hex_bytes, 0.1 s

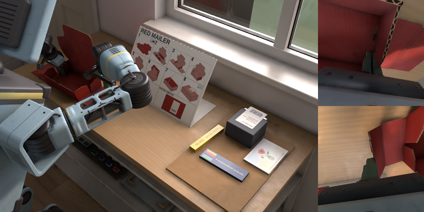R -224 937 1227, -1 100 9, -79 -6 62, 0. L -482 992 1449, 18 96 22, -77 0 64, 2. Base. Camera 1009, 0 64 77, 100 0 0

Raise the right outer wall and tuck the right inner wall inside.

80084C7FD8328077FFFFB800800800800800800F6B800800800
